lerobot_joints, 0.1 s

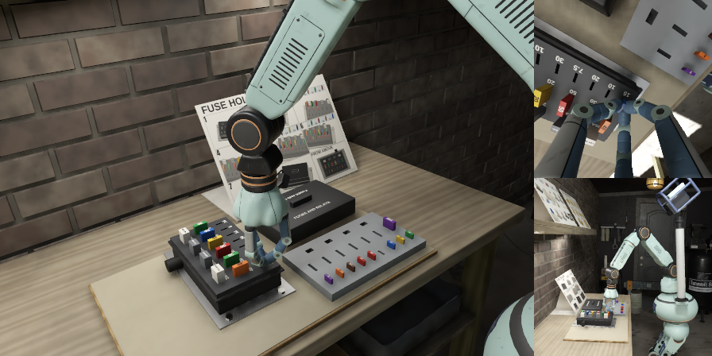R joints -34 34 108 -6 32 -145, 391 274 85, 2 1 -100, -100 -6 -2, 0, tips 0 -9 145, 5 6 143, -5 5 144. Torso joints 306. Base. Camera -175 546 555, 80 -41 -44, -48 -87 -6
{"j1.pos": -34.1, "j2.pos": 33.7, "j3.pos": 108.3, "j4.pos": -5.7, "j5.pos": 32.2, "j6.pos": -144.7, "grip.pos": 0, "thumb_x.pos": 0.0, "thumb_y.pos": -9.4, "thumb_z.pos": 145.2, "index_x.pos": 5.1, "index_y.pos": 5.7, "index_z.pos": 143.5, "middle_x.pos": -5.0, "middle_y.pos": 5.5, "middle_z.pos": 143.7, "t1.pos": 305.6, "forward.pos": 0.0, "left.pos": 0.0, "turn_left.pos": 0.0}

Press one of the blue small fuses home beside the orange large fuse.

{"j1.pos": -34.1, "j2.pos": 34.3, "j3.pos": 108.3, "j4.pos": -5.9, "j5.pos": 31.5, "j6.pos": -144.6, "grip.pos": 21, "thumb_x.pos": 0.0, "thumb_y.pos": 17.8, "thumb_z.pos": 126.4, "index_x.pos": -22.5, "index_y.pos": -13.1, "index_z.pos": 116.8, "middle_x.pos": 22.9, "middle_y.pos": -13.2, "middle_z.pos": 116.5, "t1.pos": 305.6, "forward.pos": 0.0, "left.pos": -0.1, "turn_left.pos": 0.0}
